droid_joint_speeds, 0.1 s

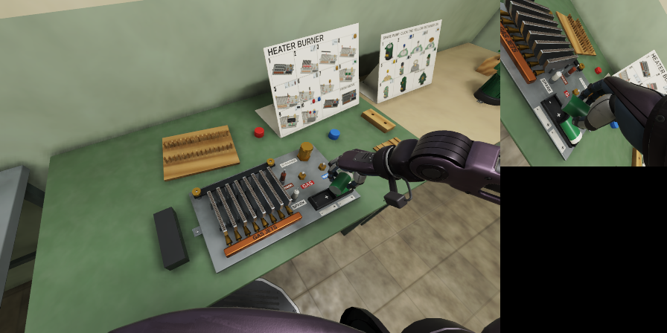R joints 112 79 -122 133 77 -46 7, 395 -211 121, 5 -9 -99, 67 74 -3, 28, tips 11 21 105, 21 61 106, 3 62 105, -8 34 56, -18 33 50. Torso joints 641. Base. Camera 124 1 533, 59 4 -80, 6 -100 0

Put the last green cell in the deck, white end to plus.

[-0.23, -0.12, -0.01, 0.19, -0.89, -0.05, 1.08, 0.84, 0.000, 0.000, 0.000, 0.000, 0.000, 0.000, 0.000, 0.000, 0.000, 0.000, 0.000, 0.000, 0.000, 0.000, 0.000, 0.000, 0.000, 0.000, 0.00]
